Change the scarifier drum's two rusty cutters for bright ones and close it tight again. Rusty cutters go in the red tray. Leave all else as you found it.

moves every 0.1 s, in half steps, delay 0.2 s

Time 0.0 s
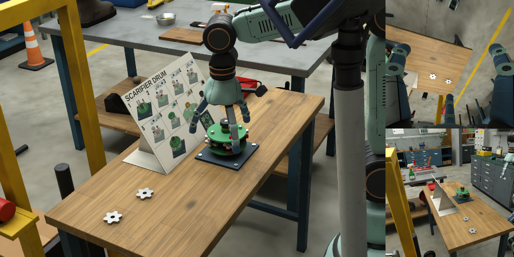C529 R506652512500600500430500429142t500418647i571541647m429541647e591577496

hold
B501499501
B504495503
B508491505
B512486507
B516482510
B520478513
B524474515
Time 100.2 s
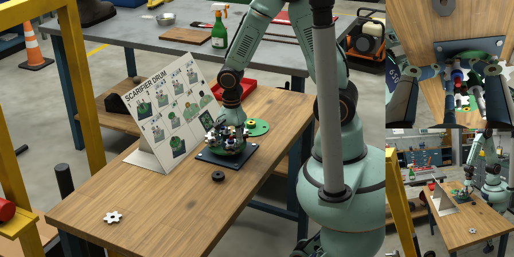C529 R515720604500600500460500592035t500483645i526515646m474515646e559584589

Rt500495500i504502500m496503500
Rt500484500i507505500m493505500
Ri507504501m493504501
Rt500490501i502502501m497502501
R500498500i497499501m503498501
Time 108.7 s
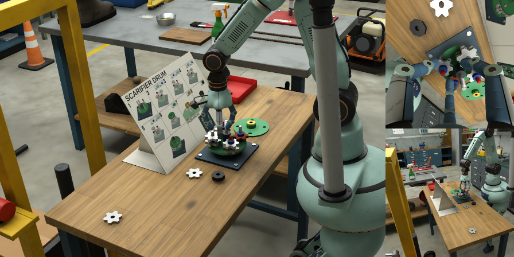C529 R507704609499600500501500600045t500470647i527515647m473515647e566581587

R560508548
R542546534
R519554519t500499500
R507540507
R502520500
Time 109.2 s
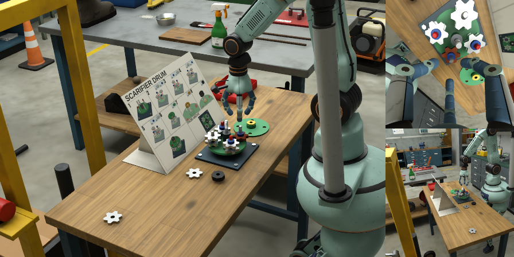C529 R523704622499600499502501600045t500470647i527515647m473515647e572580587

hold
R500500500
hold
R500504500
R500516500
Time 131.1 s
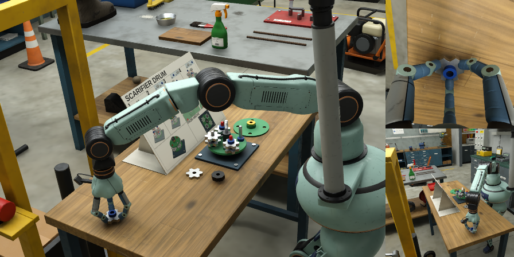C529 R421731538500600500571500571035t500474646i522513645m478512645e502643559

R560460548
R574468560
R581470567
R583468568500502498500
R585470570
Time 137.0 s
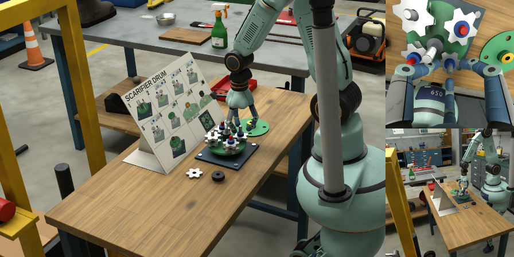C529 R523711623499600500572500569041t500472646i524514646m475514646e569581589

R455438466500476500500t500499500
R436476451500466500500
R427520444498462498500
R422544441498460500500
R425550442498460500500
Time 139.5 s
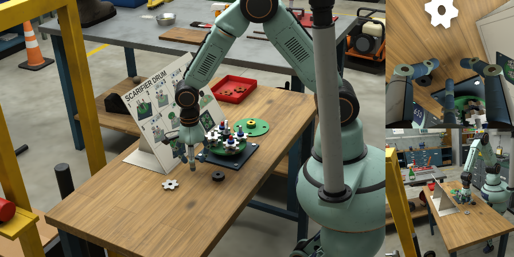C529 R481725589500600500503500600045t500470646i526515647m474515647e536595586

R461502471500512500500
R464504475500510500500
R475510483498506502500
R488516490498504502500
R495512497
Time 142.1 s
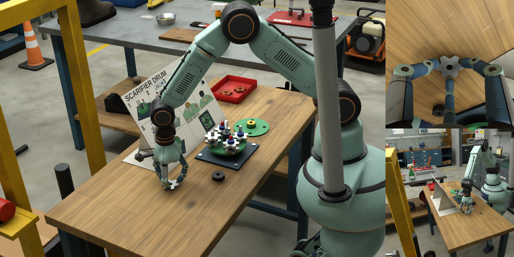C529 R462735575500600500518500598045t500470646i527515647m474515647e521608580

Rm500501500
Ri500501500
Rm499501500
Rt500505500i496499500m504499500
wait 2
Rt500499500i496498500m504498500
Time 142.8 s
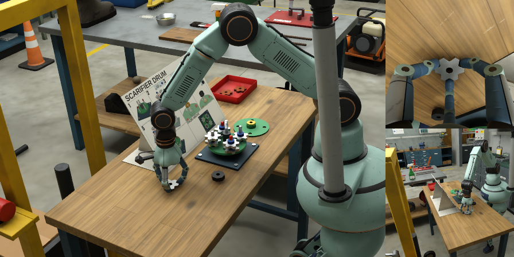C529 R462735575499600500518500598043t500471647i526515646m474515646e521609580

Ri501500500
Rt500504499i496498499m504498499
Rt500511497i489494496m511494496
Rt500516494i482490492m517490492
Rt500516494i481489491m518489491
Rt500514494
R500502500i483489492
R500494500
R502482500
R505460503
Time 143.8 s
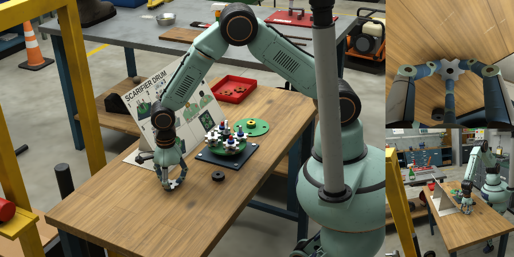C529 R462735575499600500518501598035t500475646i522513646m478513645e521608580

R511446508
R525442519500498500500
R541446530500496500500
R557452544500496500500
R571456554500496498500
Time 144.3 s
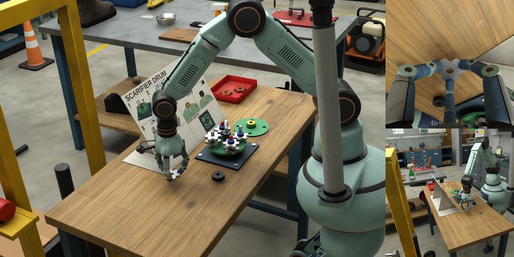C529 R466724578499600500517500599035t500475646i522513646m478513645e530599582

R578456559500494498500
R578456559500494500500
R576456559502494500500
R578456559502494498500
R577458557500494498500
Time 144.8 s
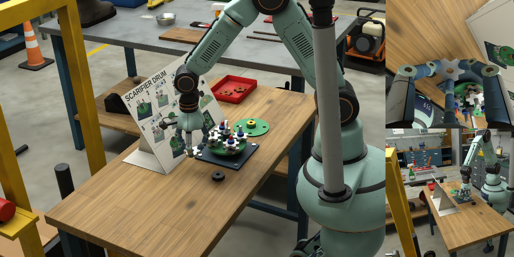C529 R485712593498600499512501599035t500475646i522513646m478513645e550587587

R578456559500494498500
R578456561502496498500
R578458561502496498500
R580464563502494498500
R580478561502494498500
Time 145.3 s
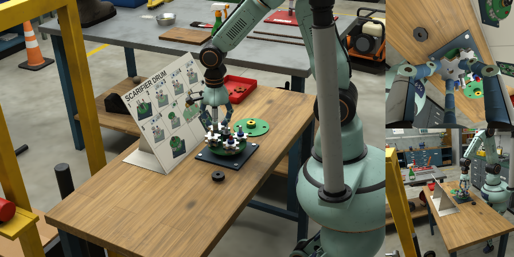C529 R506700609499600500507501600035t500475646i522513646m478513645e570580586

R564518549500496498500
R546552538500496498500
R523556521502498498500
R509542509
R502522500
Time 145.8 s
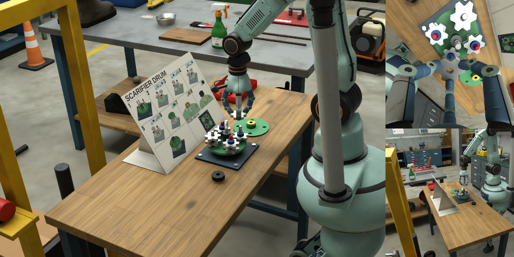C529 R523704622499600499502501600035t500475646i522513646m478513645e572580587

hold
hold
hold
R498508500
R496516499
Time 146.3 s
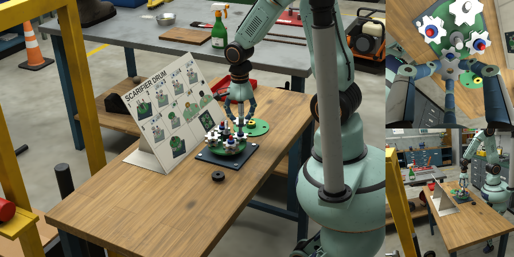C529 R523708623499600500502500600035t500475646i522513646m478513645e570580589

R498518498
R500518500
R500524500
R500530500
R500526500
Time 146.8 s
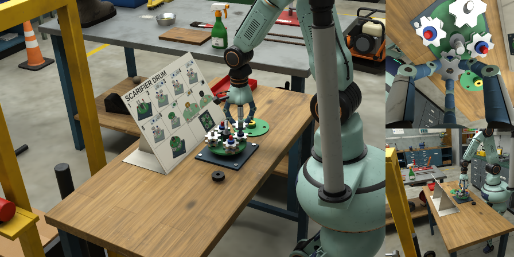C529 R523712623500600500502500600035t500475646i522513646m478513645e567581591

R500518500
R500510500
hold
hold
Rt500511496i487492494m513493495
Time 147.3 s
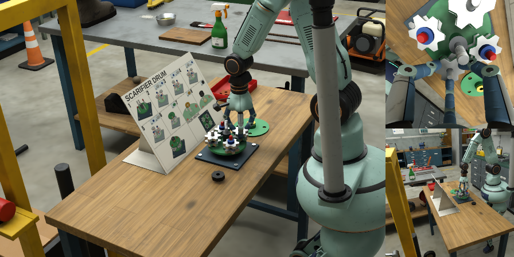C529 R523718623500600500502500600034t500475646i522513646m478513645e563583594

Rt500504499i496497499m504497499
Rt500499500i501500500m499500500
Rt500497500i503501500m497501500
Ri502501500
hold
R500498500t500499500
R500484500
R502466502
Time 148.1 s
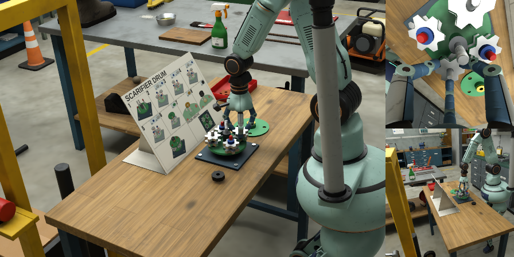C529 R523717623499600500502500600041t500472646i525514646m475514646e563583594

R505450509t500499500
R507446521i501501500m499501500
R515470544t500498500i502501500
R522500569m499501501
R529522589
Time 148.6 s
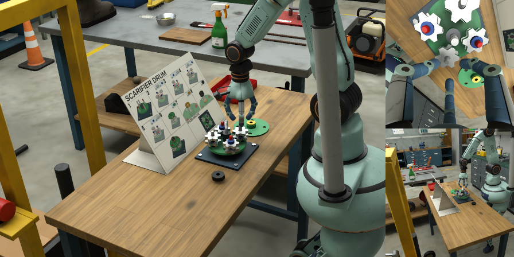C529 R524707626499600500502500600042t500471646i525515646m474514646e570580589

R532530594
R532530594
R532532590
R526538577i500500501
R519546560
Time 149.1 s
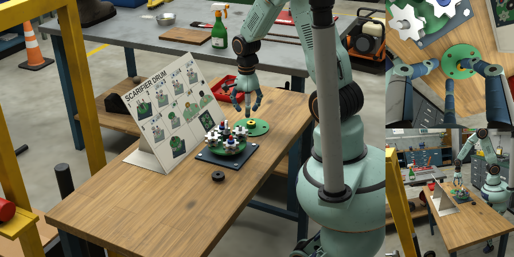C529 R533714652499600499502501600045t500469646i526515646m473515647e564586604

R511546535
R506540513
R501522504
R500506500
hold
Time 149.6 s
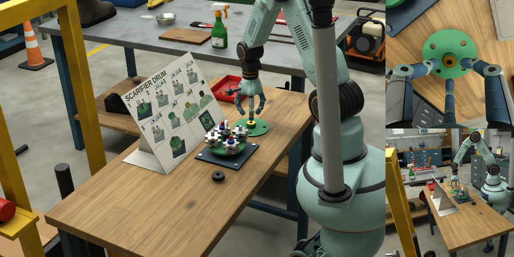C529 R536724661500600500502500600045t500469646i527515647m473515647e560591615

hold
R502516500
R502530500
R502536500
R502538500
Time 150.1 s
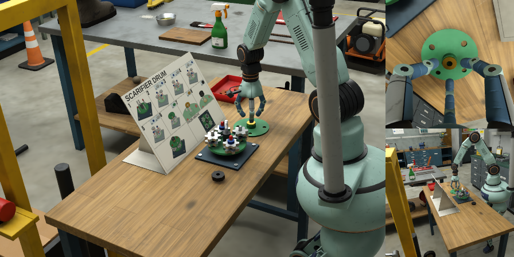C529 R536726661500600500502500600045t500469646i527515647m473515647e559592616

R500530500
R500520500
R500510498
hold
R500500500
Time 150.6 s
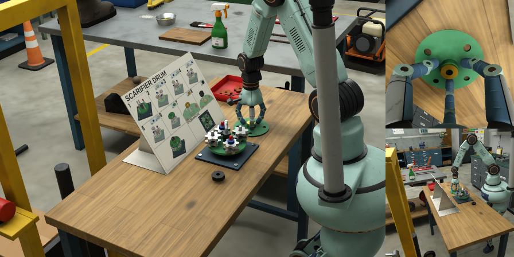C529 R536734661500600500502500600045t500469646i527515647m473515647e556597621

hold
Rt500505501i495497500m505498500
Rt500510501
Rt500505500i495497500m505497500
Rt500506500i495497500m504497500
Rt500503499i498499499m501499499
Rt500511496i489494495m510494495
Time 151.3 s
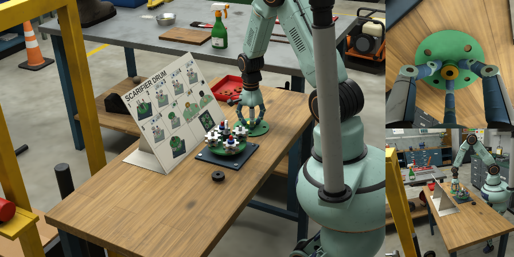C529 R536734661500600500502500600034t500475647i522513647m478513647e556597621

Rt500518492i481489489m519489490
Rt500519491i478487488m521488489
Ri479488488
Rt500519491i479487488m520489489
hold
R500490500
R500480500
R500460500
R500442498t500517492m519489490
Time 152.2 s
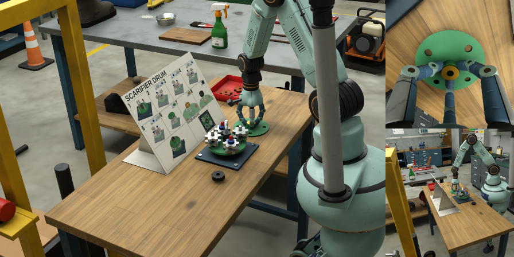C529 R536733661500600500502500600028t500479646i519512646m481511645e557596620

R495416491500498500500i480488489
R487404480500494500500
R476408463500488500500
R468420448500484500500t500516492i481488489m519490490
R460434433500482500500
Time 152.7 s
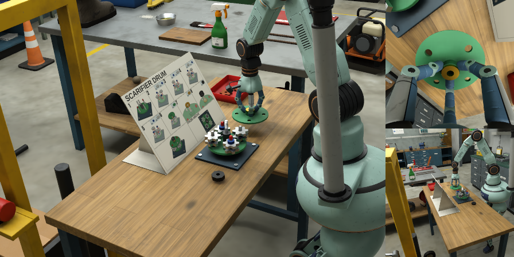C529 R534714658499600500499500600028t500479646i519512646m481511646e564586605

R455446426500478500500
R450454421498476500500
R449458419498476500500
R450460421498476500500
R453462426498478500500
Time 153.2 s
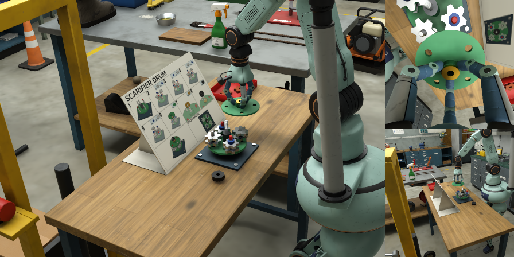C529 R522699638500600501480499598028t500479646i519512646m481512646e571580590

R458478434498480500500
R463496445498484500500
R477514465498490500500
R490522485
R499516496
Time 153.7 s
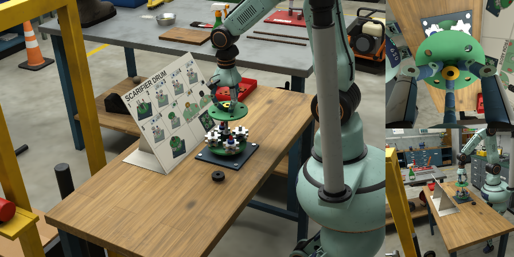C529 R512695621500600501463499593028t500479646i519512646m481512646e571580586

hold
hold
hold
R500504500
R500510498502500500500
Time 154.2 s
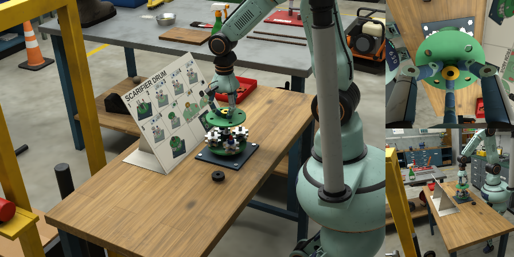C529 R511698620500600500462500592028t500479646i519512646m481512646e570580587

R500512498
R500508500
R500508500
R500508500
R502504500
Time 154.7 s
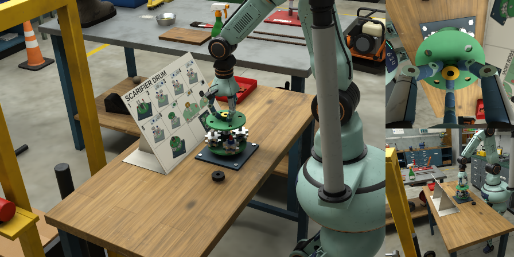C529 R511701620500600501462499592028t500479646i519512646m481512646e568581588

hold
hold
hold
R500506500
R500518500
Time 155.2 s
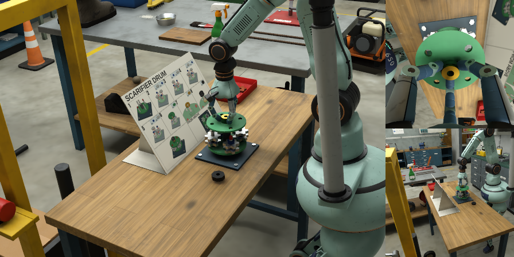C529 R511703619500600501462499592028t500479646i519512646m481512646e567581589

R500524500
R500522500
R500518500
R500516500
R502516498
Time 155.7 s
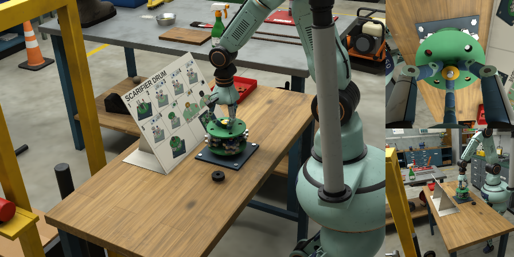C529 R511709620500600501462499592028t500479646i519512646m481512646e563583591

R502514498t500517492i480487489m520491490
R500506500
hold
hold
R500502500t500513494i485490492m515493493
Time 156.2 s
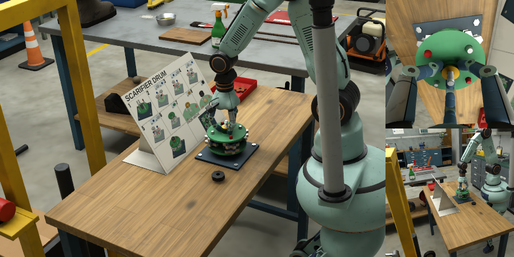C529 R511713619500600501462499592028t500479646i520512646m481512646e560584592

Rt500504498i495497498m505497498
Rt500499500i501501500m499501500
Rt500497500i503501500m497502500
Rt500495500i504502500m496503500
Rt500487500i510506500m489506500
Rt500486500i511506500m492504500
Rt500487500i511506500
Rt500492500i508504500m498500500
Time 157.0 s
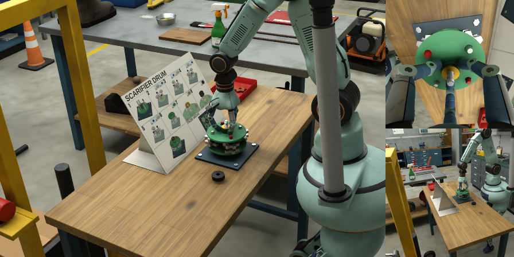C529 R511713619500600501462499592044t500470646i526515646m474516646e560584593

Ri504502500
Rt500506499i491495498m508495498
Rt500516496i478488493m519489493
Rt500524492i468482486m528484486
Rt500497502i504502503m493504503
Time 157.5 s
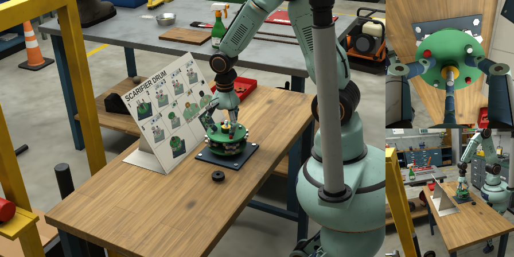C529 R511713619500600501462499592050t500465645i530517645m474515645e560584593

Rt500488504i511507504m488508504
Rt500486505i513508505m486510505
Rt500494502i507505502m492505502
Ri504502501
R500500500
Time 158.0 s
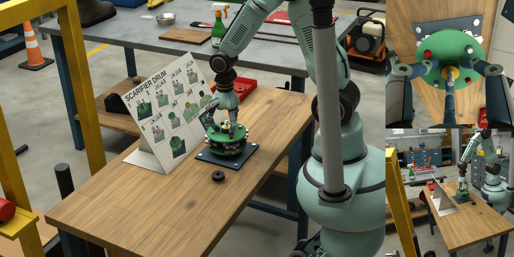C529 R511713619500600501462499592050t500467646i528516646m472516646e560584592

R500486500
R500470500i500501500m501500500
R500454500t500501500i499499500m502499500
R500446498500496500500t500501499m502499499
R495446482500478500500
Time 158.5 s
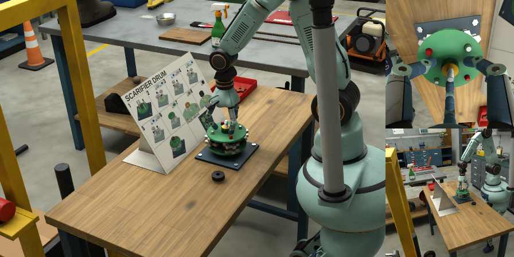C529 R511709619500600501462499592056t500464647i532518647m468518647e564582590

R491454465500456500500i499500500
R486478447500432500500
R482504434498414498500
R479518428498406498500
R479520428500406500500
